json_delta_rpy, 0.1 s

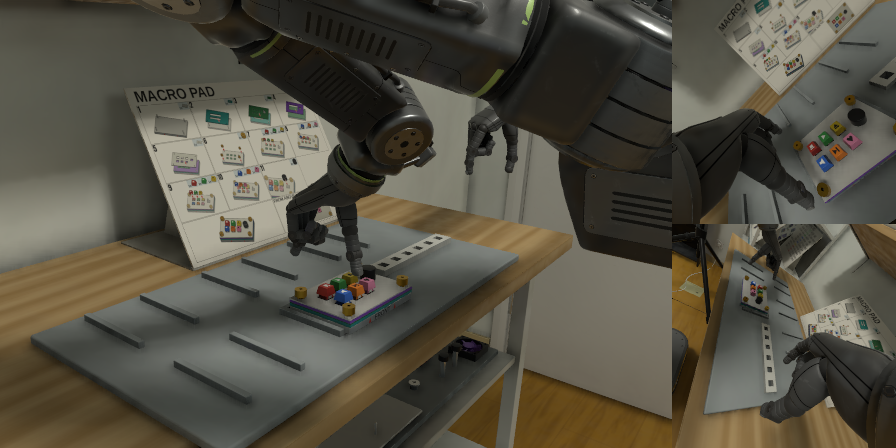R 362 -272 154, 0 0 -100, 57 82 0, 40, tips 12 3 104, 12 75 105, 5 37 62, -8 34 55, -18 32 50. L 394 119 98, 0 1 -100, -100 4 0, 60, tips 13 11 103, 13 -87 105, 5 -36 62, -8 -34 56, -18 -33 50. Base. Camera -41 673 361, 58 -76 -30, -79 -61 3

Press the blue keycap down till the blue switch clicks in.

{"left": {"position": {"x": 11.4, "y": 16.3, "z": 6.2}, "grip": 0.73}}
